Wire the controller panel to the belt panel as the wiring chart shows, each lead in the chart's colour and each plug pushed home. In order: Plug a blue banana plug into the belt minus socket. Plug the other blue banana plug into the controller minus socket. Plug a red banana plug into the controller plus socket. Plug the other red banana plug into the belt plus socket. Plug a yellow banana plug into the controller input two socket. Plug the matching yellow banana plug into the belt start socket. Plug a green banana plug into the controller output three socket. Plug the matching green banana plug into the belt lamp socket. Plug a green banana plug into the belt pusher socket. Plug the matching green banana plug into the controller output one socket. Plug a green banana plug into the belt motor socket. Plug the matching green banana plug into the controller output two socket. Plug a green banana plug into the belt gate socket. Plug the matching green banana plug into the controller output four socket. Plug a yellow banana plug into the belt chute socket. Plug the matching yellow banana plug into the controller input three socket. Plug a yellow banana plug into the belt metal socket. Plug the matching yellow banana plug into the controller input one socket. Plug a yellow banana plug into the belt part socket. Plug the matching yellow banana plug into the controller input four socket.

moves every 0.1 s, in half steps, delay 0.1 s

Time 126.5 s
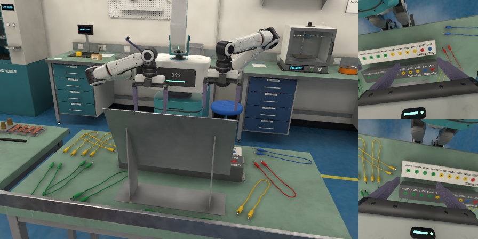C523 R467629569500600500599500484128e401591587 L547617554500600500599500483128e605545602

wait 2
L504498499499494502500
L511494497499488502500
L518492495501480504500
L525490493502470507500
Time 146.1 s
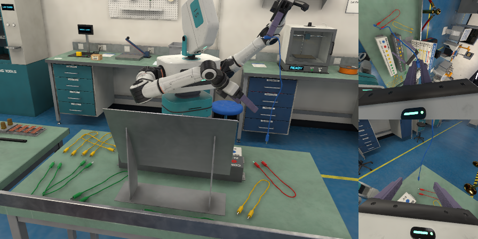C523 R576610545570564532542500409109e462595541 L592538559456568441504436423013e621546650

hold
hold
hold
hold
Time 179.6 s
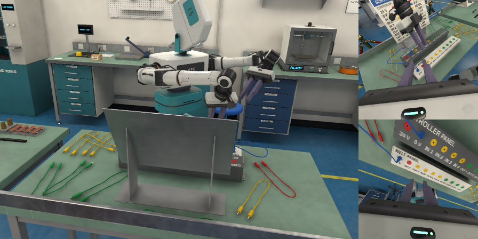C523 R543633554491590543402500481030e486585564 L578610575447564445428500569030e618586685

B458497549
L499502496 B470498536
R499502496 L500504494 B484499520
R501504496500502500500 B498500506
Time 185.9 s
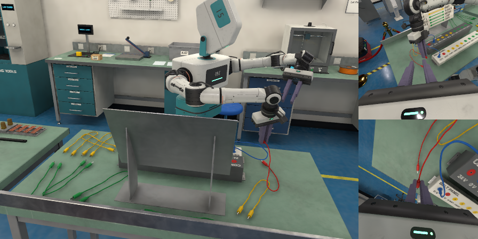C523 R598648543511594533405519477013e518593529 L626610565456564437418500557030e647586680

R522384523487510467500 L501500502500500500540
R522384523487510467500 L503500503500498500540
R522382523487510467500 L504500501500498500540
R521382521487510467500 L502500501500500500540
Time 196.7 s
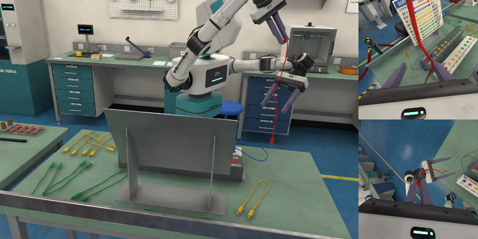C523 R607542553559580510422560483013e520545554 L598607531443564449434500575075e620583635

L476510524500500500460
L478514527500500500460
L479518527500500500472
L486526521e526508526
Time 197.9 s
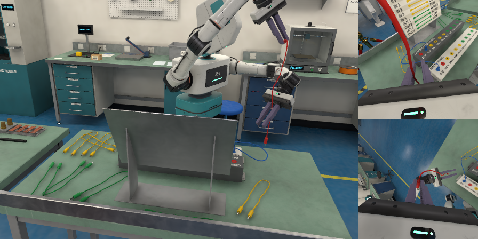C523 R607542553559580510421559483013e520545554 L591631539443564449434500575020e634594648

L503554505500500500519
L504552501
L507546498
L513534491
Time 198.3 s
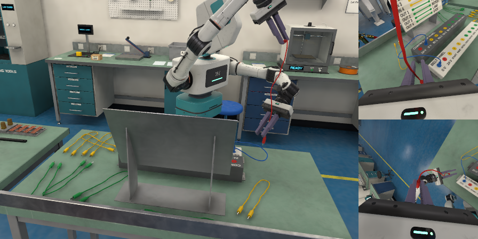C523 R607542553559580510421559483013e520545554 L592643539443564449434500575020e635602648

L519522485
L523512480
L523506478
L520504481
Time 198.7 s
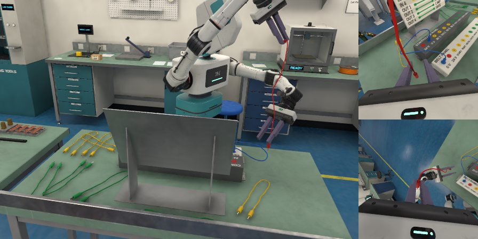C523 R607542553559580510421559483013e520545554 L597647536442564449434500575039e633604646

L519504485
L519502487
L514502487
L511502491
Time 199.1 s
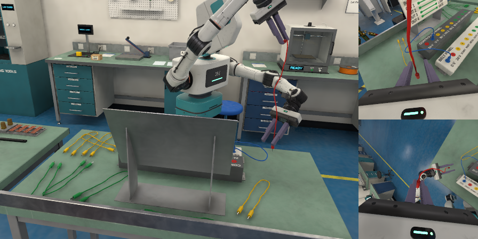C523 R607542553559580510421559483013e520545554 L601647533443564449434500575039e629604641

L506500493
L506500495
hold
hold
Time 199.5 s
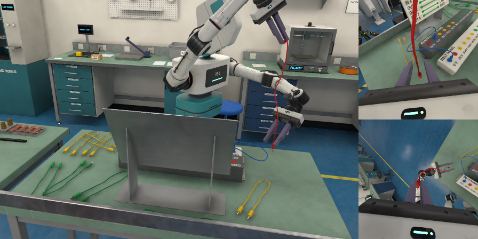C523 R607542553559580510422559483013e520545554 L602648531443564449434500575039e627605639

hold
hold
hold
hold
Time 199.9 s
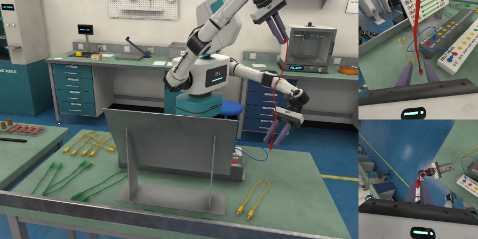C523 R607542553559580510421559483013e520545554 L602648531443564449434500575039e627605639

hold
hold
hold
hold
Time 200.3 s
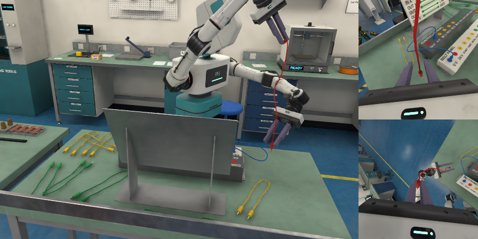C523 R607542553559580510421559483013e520545554 L602648531443564449434500575039e627605639

hold
hold
hold
hold
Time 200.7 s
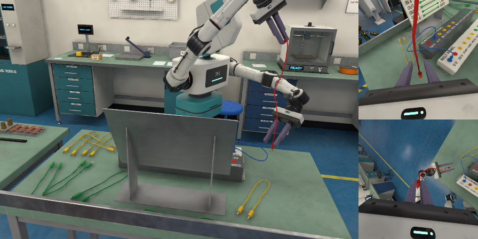C523 R607542553559580510422559483013e520545554 L602648531443564449434500575039e627605639

hold
hold
hold
hold
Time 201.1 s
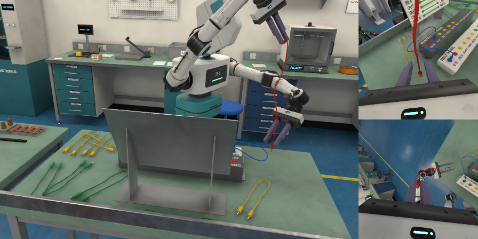C523 R607542553559580510422559483013e520545554 L602648531443564449434500575039e627605639

hold
hold
hold
hold
L505504506500500500487
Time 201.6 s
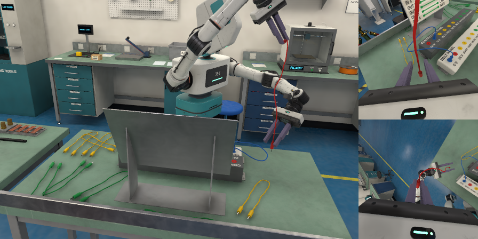C523 R607542553559580510422559483013e520545554 L602648531443564449434500575039e627605639

L510512509
L516520515
L522524519
L518520518
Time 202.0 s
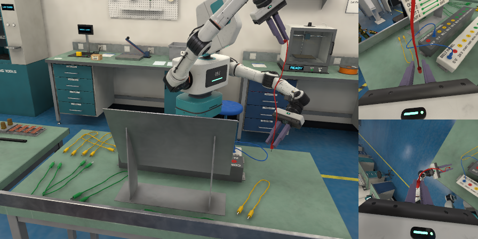C523 R607542553559580510422560483013e520545554 L605651534443564449434500575026e630607642

L513516512
hold
hold
hold
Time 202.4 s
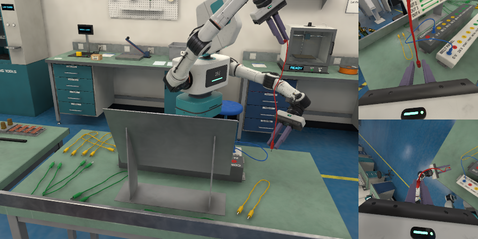C523 R607542553559580510422559483013e520545554 L607653536443564449434500575026e631608644

L500500500500500500474
hold
hold
hold
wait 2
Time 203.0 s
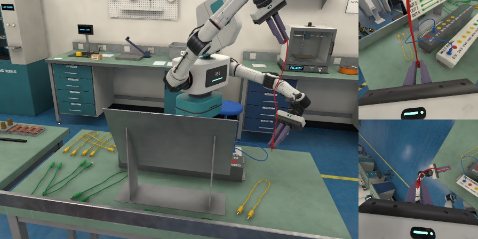C523 R607542553559580510422559483013e520545554 L607653536443564449434500575013e631608644

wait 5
R486502492 L512492508
R469506478 L528480519
R446512463 L549464533
R429520452 L566452546
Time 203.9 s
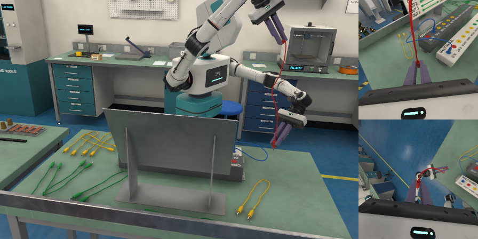C523 R604542550559580509422560483013e517546552 L610651538443564449434500575012e632607646

R418526445 L577446552
R418532447 L577444552
R428552456 L570448546
R441574466 L560450536
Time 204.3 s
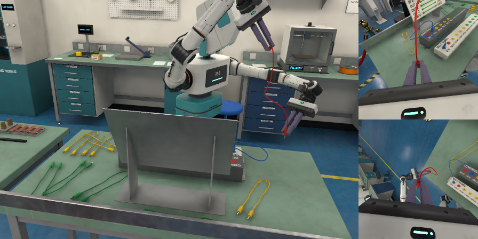C523 R586549538559580509422560483013e499556539 L627639550443564449434500575012e639600655

R455596474 L545456526
R464610481e424572469 L536460519
R465616484 L533462514
R467614486 L531462513
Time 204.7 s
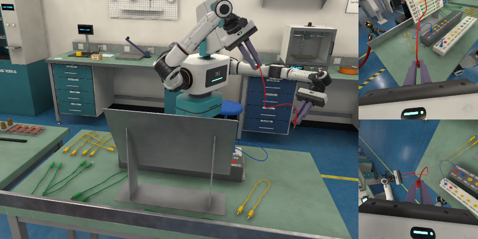C523 R577568533559580509422560483013e486568532 L636630555443564449434500575012e639597655

R475610484495502503500 L530464513
R491604481488506505500 L533468514500496500500
R519588477474510509500 L534482518502484499500
R547574474461516512500 L535494523502470499500
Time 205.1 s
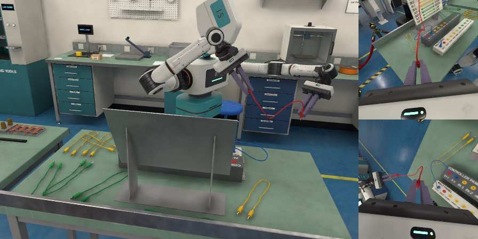C523 R573595528558582502420557482013e473583530 L644622559444565448432500573012e639592655

R564560475454520514500 L536506527501460498500e555502618
R567552472452522515500 L533514529501454498500
R568548468451522517500e596460499 L533518529500448500500
R572550467447524518500e621464506 L537520532498444501500
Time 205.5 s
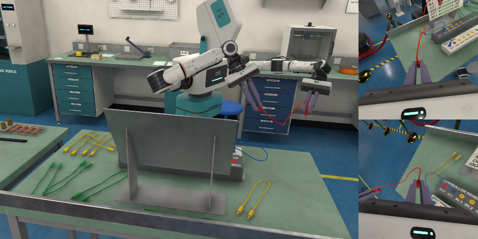C523 R584606523548583471412543477013e484579529 L651623564461566436415501552012e647592674

R576550468444526521500e643470517 L538520534493442502500
R578550469444528521500 L535518535493444504500
R575548470444526521500 L527514529493456504500
R573546471448526522500 L519508520493470502500
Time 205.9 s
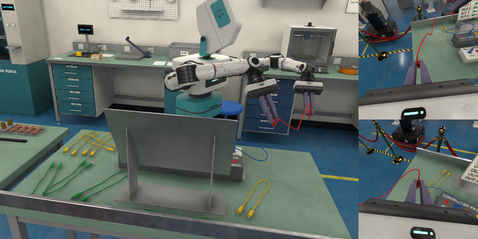C523 R600618517527569433404519482013e513573532 L659627571491563423401501512012e650590696

R561536478455522518500 L511506512498482501500
R543524488467516513500 L505502504499492502500
R523512492481510507500
R509502496493504502500
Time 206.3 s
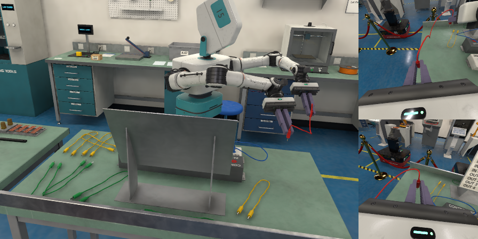C523 R614627512505544411400501495013e544579546 L662629574503560420400499496012e649588702

R501498498
hold
hold
R500500500
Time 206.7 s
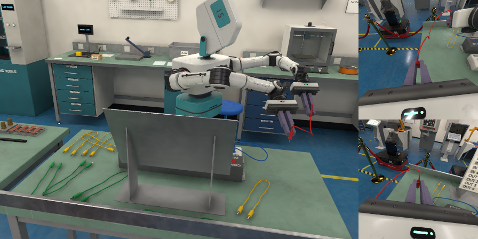C523 R615627512504543410400500496013e544579547 L662628574503561420400499496012e649588702

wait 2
B495500496
B483500484
B468501469
R493496502 L494494500 B456502457
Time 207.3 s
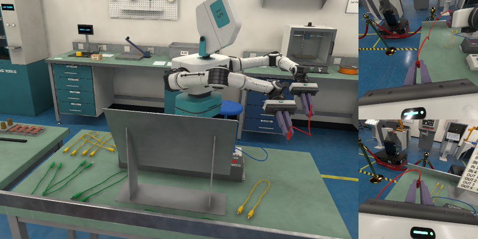C523 R607627512500543410400500499013e534579550 L656629572500561421400499500012e646588700

R494496500 L494496500 B450502451
B451502452
R500500500 B459501460
B474501474
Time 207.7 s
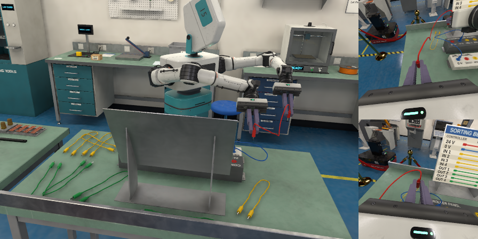C523 R573627515490543410401501512013e509579561 L630628569490561421401499512012e638588697

R504502499 L504502499 B490501490
R507504498 L509504498
L506504500
hold
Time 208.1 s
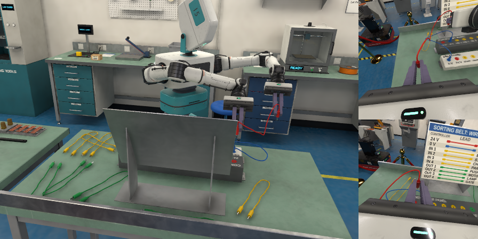C523 R562627518485543411401500516013e500579567 L621628569487561422401500517012e635588697

hold
R500500500
hold
hold
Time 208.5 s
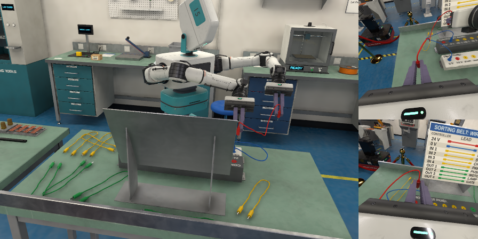C523 R563627518485543411401500516013e500579566 L621628569486561422401499517012e635588697

hold
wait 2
R500502500 L500502500
R498518499 L500510500
R498538499 L500520500
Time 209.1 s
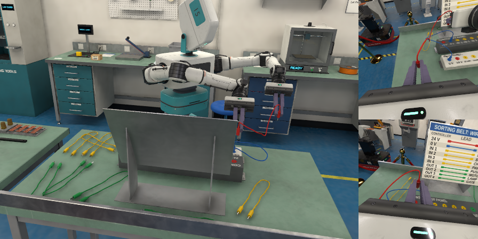C523 R562627518485543411401500516013e500579567 L621629569486561422401499517012e635588697

R498564499 L500526500
R498580499 L499524502
R498578499 L499514502
R498566499
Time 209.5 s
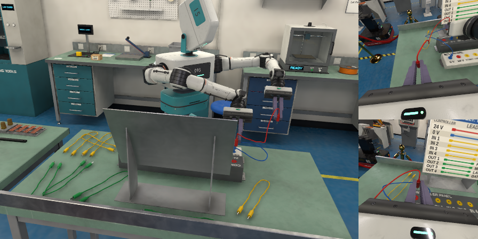C523 R562642518485543411401500517013e502586566 L621634569486561422401499517012e635590697

R498550499
R500534500
R502518501
R500508500
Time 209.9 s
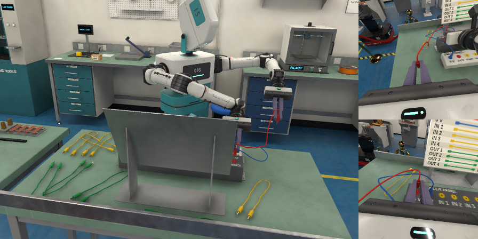C523 R562652518485543411401500516013e504593565 L621634569486561422401499517012e635590697

R500502500
hold
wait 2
R499502504
R498502506
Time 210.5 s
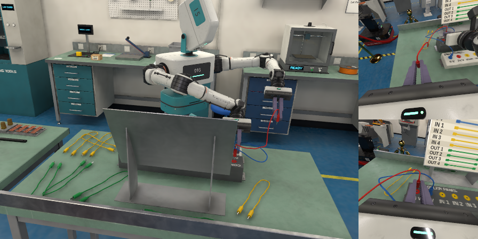C523 R562652518485543411401500516013e504593565 L621634569486561422401499517012e635590697

R499502504
hold
R500504500
R500508500
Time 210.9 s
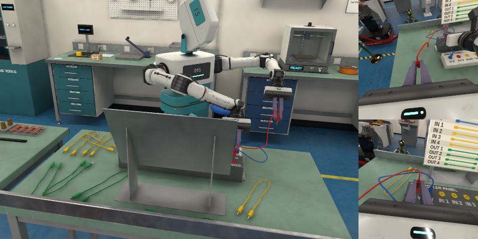C523 R561653519485543411401500516013e504593565 L621634569486561422401499517012e635590697

R500510500
R500510500
R500510500
R500512500
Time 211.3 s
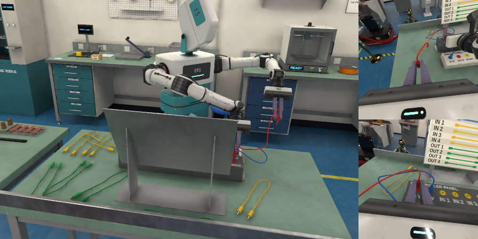C523 R562655519485543411401500516013e504595566 L621634569486561422401499517012e635590697

R500512500
R499514502
R499514502
R499516502
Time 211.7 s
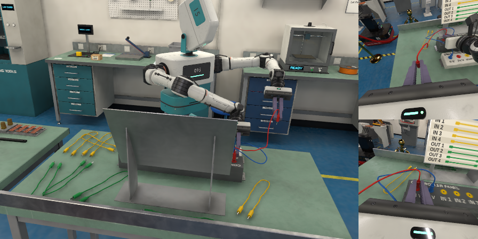C523 R562657518485542411401501516013e505596566 L621634570486561422401499517012e635590697

R499514502
R499518502
R499522502
R499524502
